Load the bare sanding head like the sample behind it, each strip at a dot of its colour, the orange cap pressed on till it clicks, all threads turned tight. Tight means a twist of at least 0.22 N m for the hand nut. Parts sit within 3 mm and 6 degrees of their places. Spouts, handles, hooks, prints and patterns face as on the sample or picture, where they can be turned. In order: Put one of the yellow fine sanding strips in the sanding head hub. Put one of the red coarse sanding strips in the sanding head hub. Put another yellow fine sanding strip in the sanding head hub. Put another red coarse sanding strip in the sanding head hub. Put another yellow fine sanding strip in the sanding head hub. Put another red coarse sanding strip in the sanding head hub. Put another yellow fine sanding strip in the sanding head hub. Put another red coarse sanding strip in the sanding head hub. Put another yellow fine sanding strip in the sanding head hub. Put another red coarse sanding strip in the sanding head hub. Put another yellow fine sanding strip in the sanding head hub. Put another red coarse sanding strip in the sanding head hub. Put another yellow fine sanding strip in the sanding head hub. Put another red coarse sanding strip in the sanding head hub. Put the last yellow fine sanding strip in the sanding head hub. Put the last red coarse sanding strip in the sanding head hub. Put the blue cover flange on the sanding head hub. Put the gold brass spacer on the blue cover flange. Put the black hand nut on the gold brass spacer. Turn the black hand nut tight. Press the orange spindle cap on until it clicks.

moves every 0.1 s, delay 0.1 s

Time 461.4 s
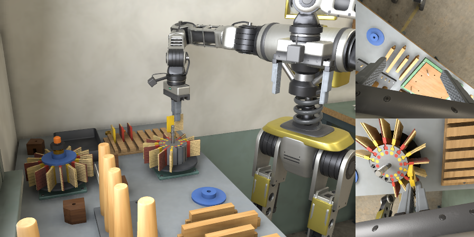C519 R501615559500600500458500591006e502548630 L571566461500600500569500428110e638522435

R527503466499530500500e477494457
R519506476499521500500
R511508487500512500500
R505506495500506499500
hold
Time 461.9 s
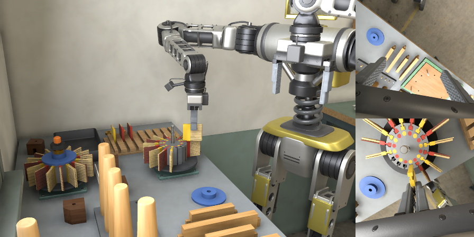C519 R514618544499600500503500600006e491546610 L571566461500600500569500428110e638522435

hold
R499503500
R499506500
R499510501
R500514501
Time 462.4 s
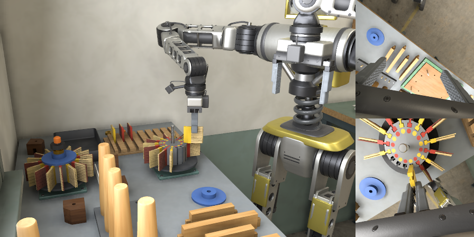C519 R514619543500600500505500600006e491547609 L571566461500600500569500428110e638522435

R500520500
R500525500
R500525500
R500521500
R500514500
